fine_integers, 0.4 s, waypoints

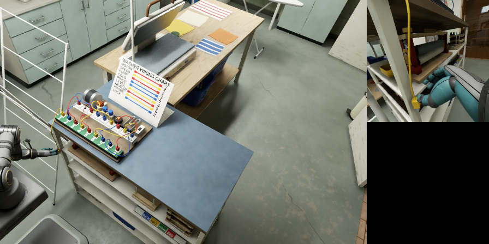R 436 241 692, 78 17 -60, 25 -97 6, 26, tips 13 20 104, 18 59 105, 3 58 105. Base. Camera -63 -866 2156, 62 29 -73, 53 -84 12
43640,24090,69174,-27251,-3921,-13715,2591,1272,2013,10403,1809,5901,10545,312,5826,10495,0,0,0

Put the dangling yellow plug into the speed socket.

43947,25120,69723,-27035,-1474,-14913,2649,1201,2081,10470,1807,5904,10543,314,5829,10492,13,6,-3
